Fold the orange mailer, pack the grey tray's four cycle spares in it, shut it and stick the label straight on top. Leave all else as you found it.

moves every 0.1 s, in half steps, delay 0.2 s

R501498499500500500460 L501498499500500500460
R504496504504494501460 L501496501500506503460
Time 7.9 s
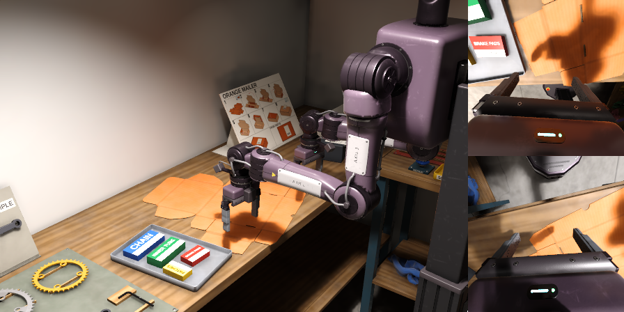C524 R563712671500600500429500429110e643658628 L504712601500600500570500571110e574658543

R509492511509484503460 L500492508502516510460
R516486521516472504500 L498486514503528517460
R521480530523462505500 L498480520506538522460
R522478535527454506460 L497476524506546525460
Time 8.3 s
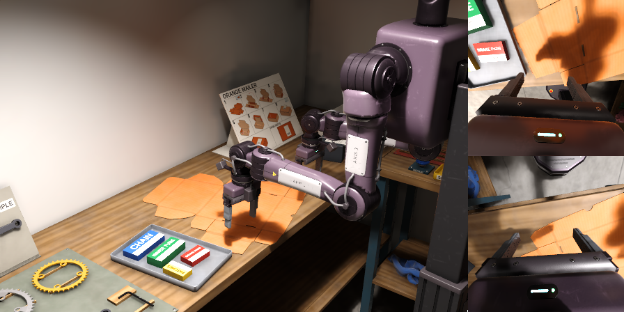C524 R564710673498600507439504421099e647658630 L504710602493600501578504562075e574658539

R521476536527452506460 L497476527507548528460
R520476535527452506460 L495476528507548528460
R518476536526452508460 L497476527507548528468
R520476535526452508460 L495474528508546527500
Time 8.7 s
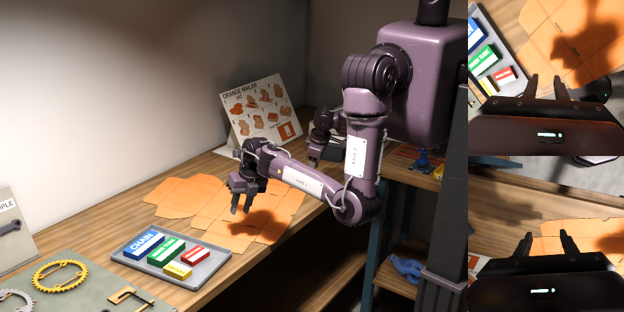C524 R568705681488596525470521407042e660657636 L503705608475596512593520531018e570657529

R520474535527452506473 L497474527506546525500
R519474532527454506500 L498474528505548527500
R519476532527454506500 L498474528507548528500
R516478526523460505500 L499478524506540522500
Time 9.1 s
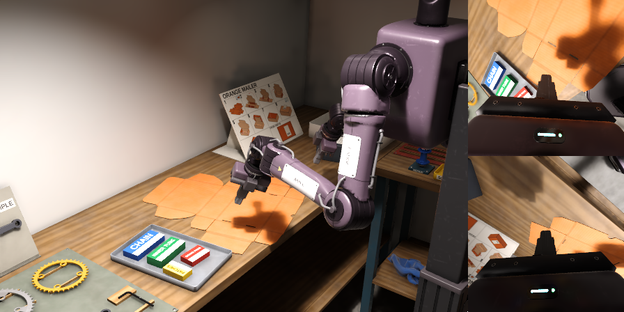C524 R572700689471588537503539408000e675652644 L501700615463589528592539497000e562654519

R510484518517470505500 L501482517506530517500
R506490511510482504500 L500490508503518511500
hold
R501498499 L501498499
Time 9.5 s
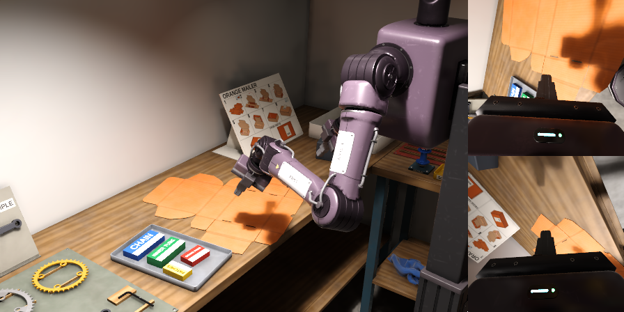C524 R575696694459582540523552418000e684646650 L501696619459582540582552478000e555650513

hold
hold
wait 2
R504498498 L503498497
hold
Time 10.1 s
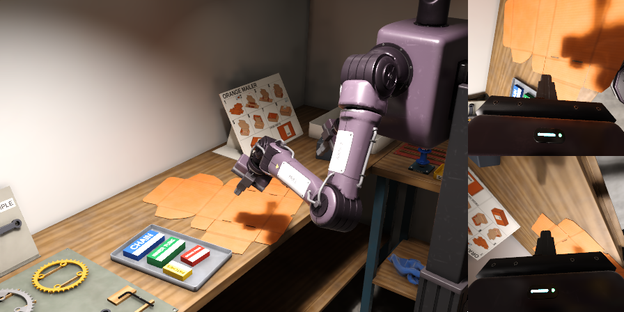C524 R575696694459582540523552418000e684646650 L501696619459582540582552478000e555649512

hold
hold
Re501490523
R500498497e503472549
Re502462562
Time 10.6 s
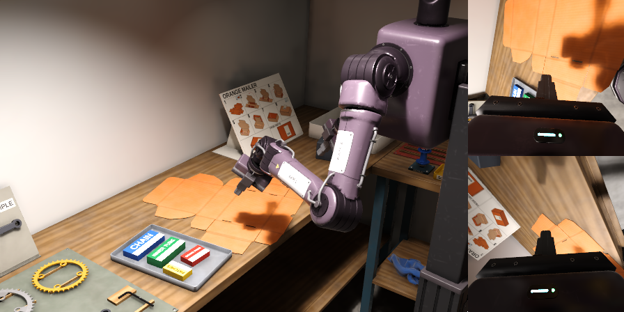C524 R575696694459582540523552418000e685644652 L501696619459582540582552478000e555649512

Re498460564
R501500499e495460561
Re492458555
Re490458551
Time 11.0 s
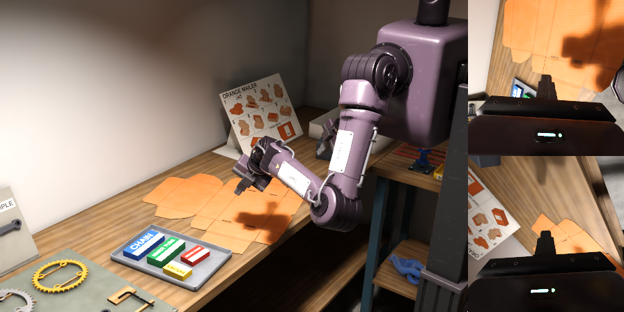C524 R575696694459582540523552418000e685635666 L501696619459582540582552478000e555649512

Re486460547
Re484462543
Re482460540
Re481462537
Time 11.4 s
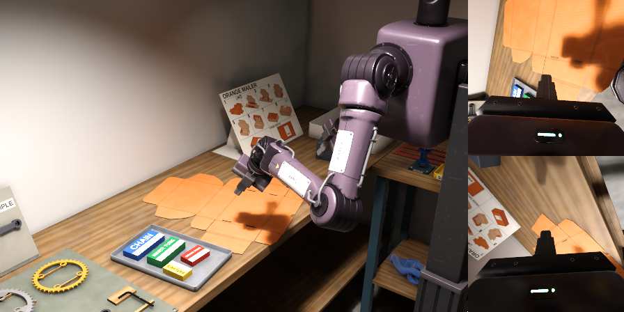C524 R575696694459582540523552418000e683626677 L501696619459582540582552478000e555649512

Re480464533
Re480464530
Re478464529
Re477466528
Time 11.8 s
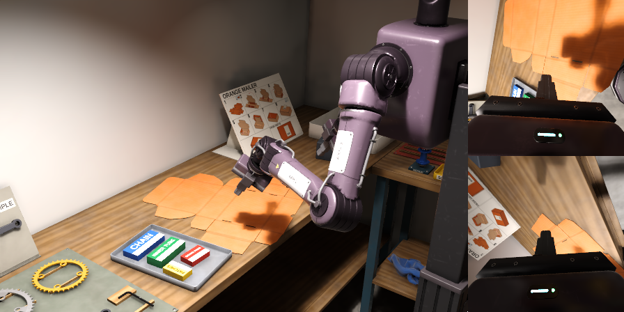C524 R575696694459582540523552418000e679617684 L501696619459582540582552478000e555649512

Re477466525
Re474466522
Re472466521
Re471466519
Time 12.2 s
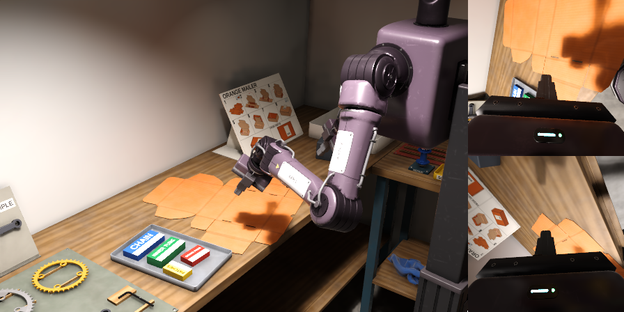C524 R575696694459582540523552418000e674609690 L501696619459582540582552478000e555649512

Re468464519
Re467464518
Re465462517
Re461460515
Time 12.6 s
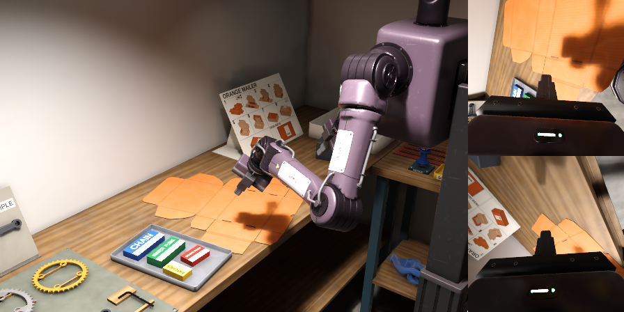C524 R575696694459582540523552418000e668601694 L501696619459582540582552478000e555649512

Re464464513
hold
R503500497
hold
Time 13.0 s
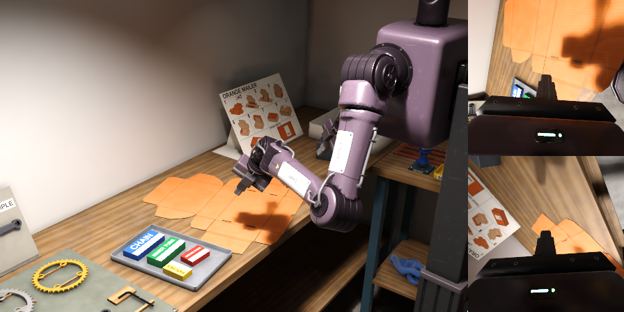C524 R575696694459582540523552418000e662594696 L501696619459582540582552478000e555649512

hold
hold
Le484496502
Le454482493
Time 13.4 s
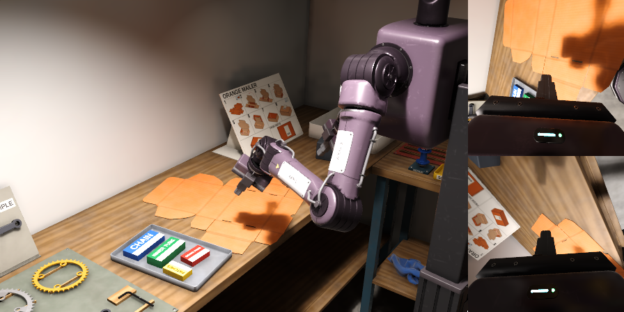C524 R575696694459582540523552418000e662594696 L501696619459582540582552478000e555649512

Le435470488
Le430464492
Le432462497
Le434460501
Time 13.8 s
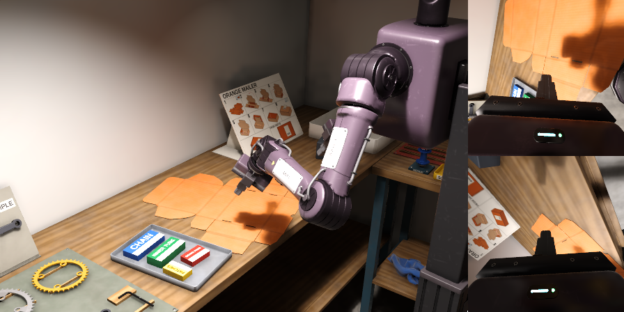C524 R575696694459582540523552418000e662594696 L501696619459582540582552478000e543643509

Le438460505
Le442460509
Le445458512
Le451458514
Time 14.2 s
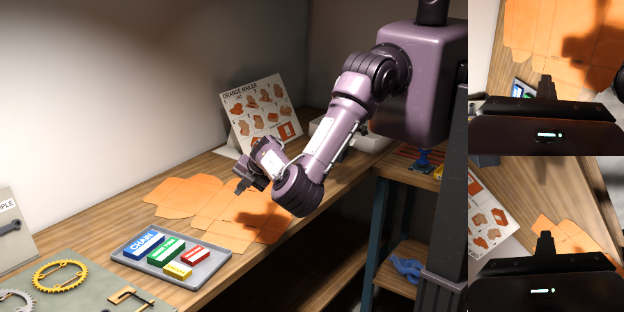C524 R575696694459582540523552418000e662594696 L501696619459582540582552478000e529633509

Le455460516
Le458462518
Le462464520
Le465464520
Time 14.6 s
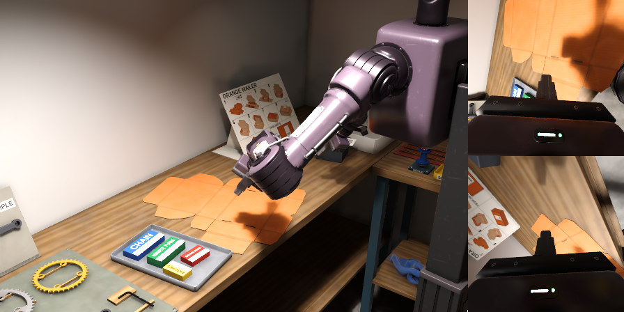C524 R575696694459582540523552418000e662594696 L501696619459582540582552478000e518624512

Le468464522
Le470466524
Le472466524
L503500497e474466522
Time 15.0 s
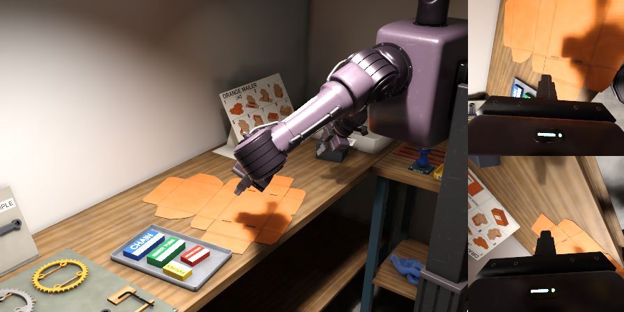C524 R575696694459582540523552418000e662594696 L501696619459582540582552478000e511615516

Le475466526
Le477468528
Le478466529
Le481466532
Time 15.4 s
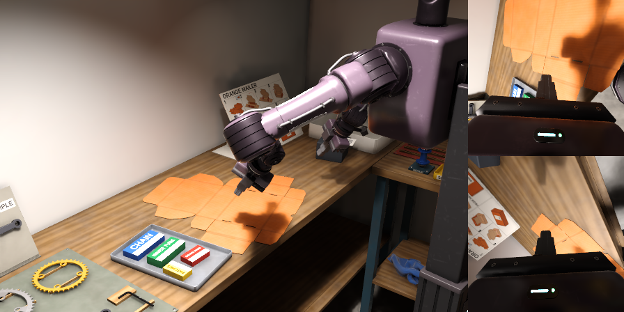C524 R575696694459582540523552418000e662594696 L501696619459582540582552478000e506607521

Le481464532
Le483464536
Le483460542
Le487468532
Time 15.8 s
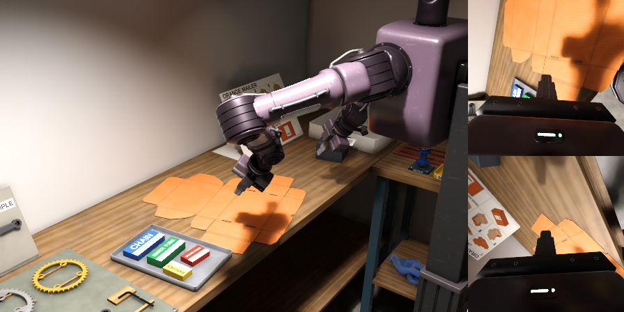C524 R575696694459582540523552418000e662594696 L501696619459582541582552478000e502599528

hold
hold
L501500496
hold
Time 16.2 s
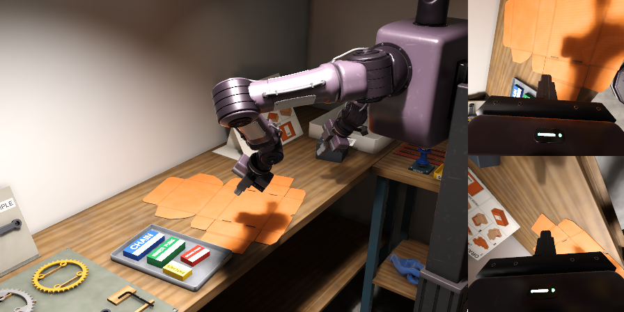C524 R575696694459582540523552418000e662594696 L501696619459582541582552478000e500595531

hold
B505496500
B516489500
B526482501
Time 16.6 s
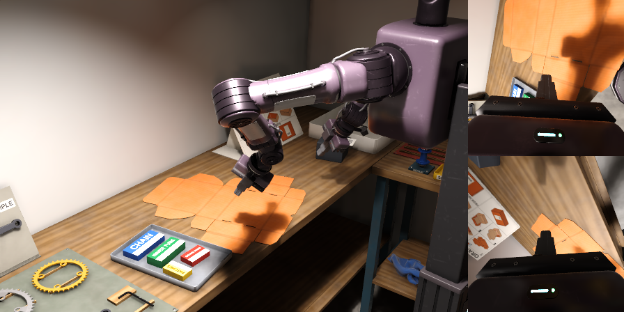C524 R575696694459582540523552418000e662594697 L501696619459582541582552478000e500595532

L500502511499500499500 B532479501
B531479501
L501498501 B524484501
B512492500
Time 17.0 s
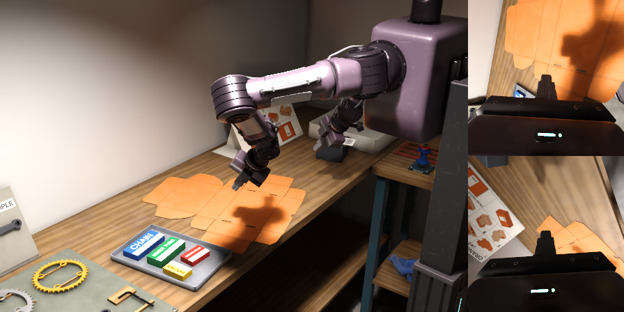C524 R572696708459582540523552418000e658594712 L498696633459582540583552478000e497595547

hold
hold
hold
hold
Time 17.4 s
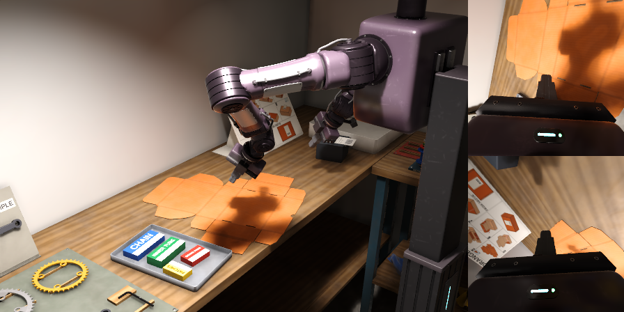C524 R571696714459582540523552418000e658594716 L498696639459582540583552478000e496595549

hold
hold
hold
hold
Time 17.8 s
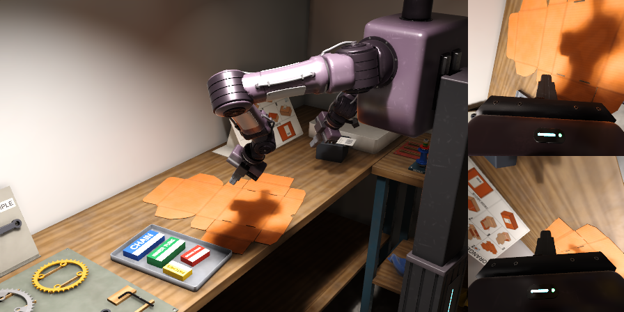C524 R571696713459582540523552418000e658594716 L497696638459582540583552478000e496595550

hold
hold
hold
Re497506500 Le500506503
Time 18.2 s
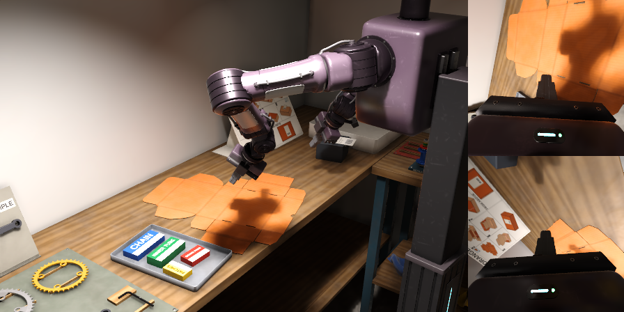C524 R571696713459582540523552418000e658594716 L498696638459582540583552478000e496595550

Re503510500 L501498501e499510499
R503496500e506512500 Le500514494
Re507514501 Le500516494
Re506520500 Le500518494
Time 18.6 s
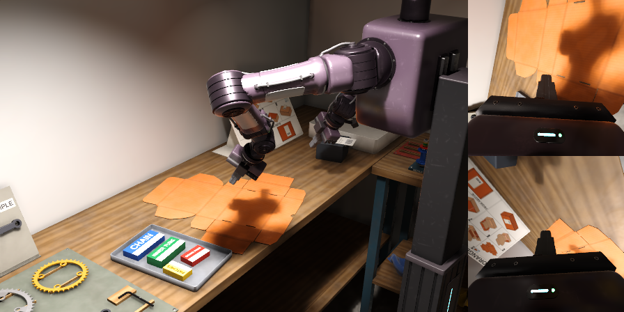C524 R571696713459582540523552418000e659596716 L497696638460582540583552478000e496597549

Re506524500 L501498499e500522494
R500498500e506524500 Le500524494
Re506526500 Le500526494
Re506526500 Le500526494
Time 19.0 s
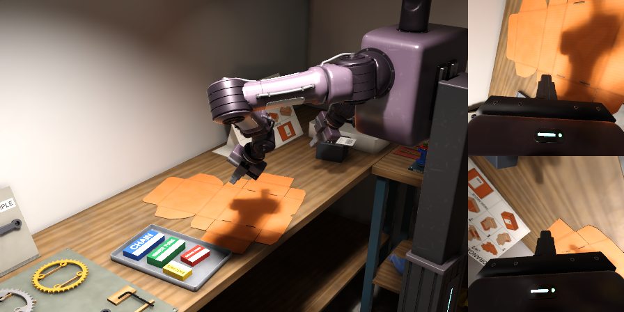C524 R571696713459582540523552418000e662600716 L497696638459582540583552478000e497602547

Re506526500 Le500526494
Re503522500 Le500524497
Re500522500 Le500522500
Re500524500 Le500524500
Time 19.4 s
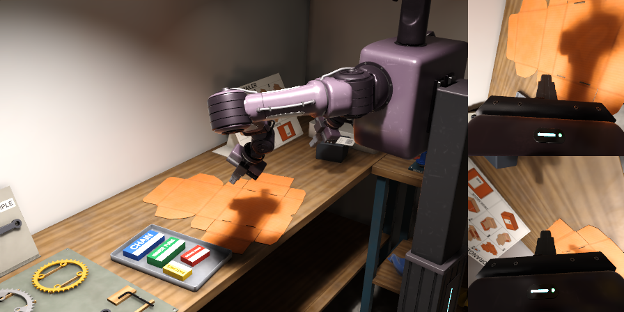C524 R571696713459582540523552418000e664606716 L497696638459582540583552478000e497607545

R501500499e500524500 Le500524500
Re499518501 L501500499e499518501
Re497512500 Le500512503
R501500499
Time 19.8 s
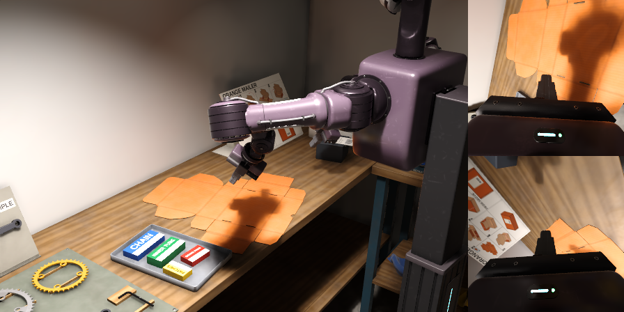C524 R571696713459582540523552418000e665611716 L497696638459582540583552478000e497612544

Re496504502 Le499504504
hold
hold
L501500499
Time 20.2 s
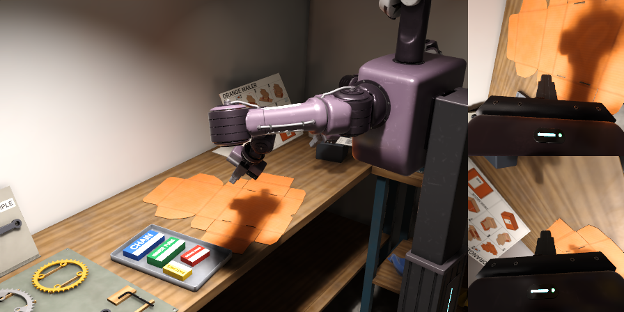C524 R571696713459582540523552418000e665612716 L497696638459582540583552478000e497613544

hold
hold
R491502492498494496500 L504506493494500495500
R478508479497484489500 L511514486485502486500
